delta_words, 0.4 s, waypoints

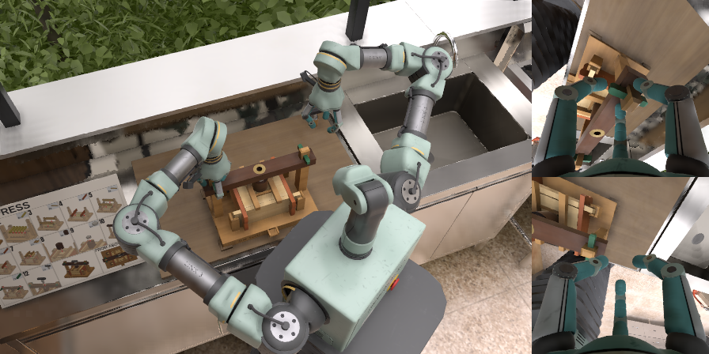R 167 1045 918, 0 100 0, 98 0 19, 41, tips 0 -28 147, 25 14 147, -25 15 147. L -141 1123 758, -3 100 8, -99 -4 16, 44, tips 0 30 147, 26 -15 147, -26 -15 146. Base. Camera 1352, 0 82 57, 100 0 0

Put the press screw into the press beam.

R right 3 down 47 away 62 cw 20 close 26t500508497i491495496m509495497 L left 10 up 41 near 32 tipaway 0 open 1t500499500i499500500m500500500 B500500500
